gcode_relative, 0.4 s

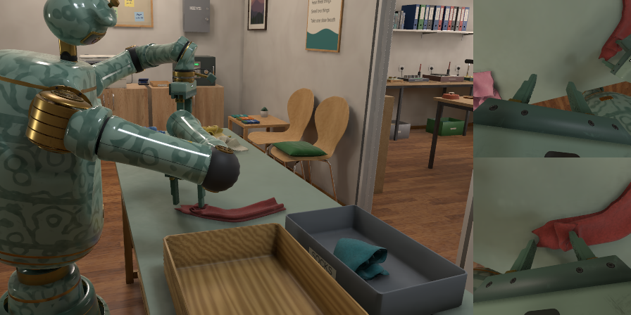R 384 -17 27, 4 -2 -100, 80 -60 5, 65. L 420 206 211, 1 0 -100, -50 -87 -1, 60. Base. Camera 162 -1093 469, 30 91 -28, 95 -31 2

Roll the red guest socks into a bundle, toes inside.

T1 G91 G1 X0.2 Y0.3 Z-10.1
